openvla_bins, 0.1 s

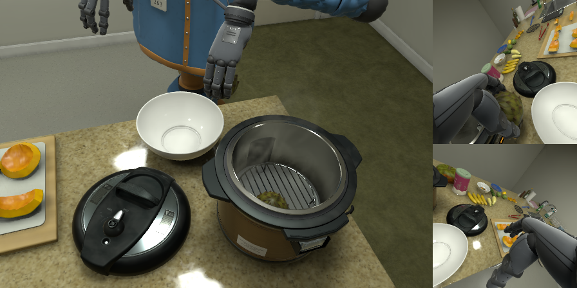R -243 -306 847, -5 65 76, -47 65 -60, 96, tips 17 -13 122, 29 106 124, 6 107 125, -18 107 121. L 6 -144 817, -5 66 75, 32 -70 64, 69, tips 16 -1 124, 27 -86 125, 6 -87 125, -16 -82 121. Camera 824, 5 -65 -76

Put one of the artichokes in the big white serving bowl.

128 128 128 128 128 128 255 128 128 128 128 128 128 128 128 128 128 128 128 117 130 142 127 135 136 144 128 128 128 128 128 128 128 128 128 128 128 128
